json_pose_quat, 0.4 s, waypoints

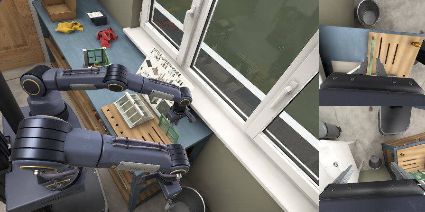R 361 -392 1106, 0 0 -100, 0 100 0, 110. L 626 -65 921, 0 0 -100, -99 -15 0, 22. Base. Camera 141 -576 1845, 38 53 -76, 90 -42 16
{"right": {"position": [0.361, -0.392, 1.106], "rotation": [0.001, 0.000, -1.000, 0.000], "gripper": 0.110}, "left": {"position": [0.626, -0.065, 0.921], "rotation": [0.000, 0.758, -0.652, 0.000], "gripper": 0.022}, "base": [0.000, 0.000, 0.000]}

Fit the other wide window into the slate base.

{"left": {"position": [0.627, -0.064, 0.873]}}
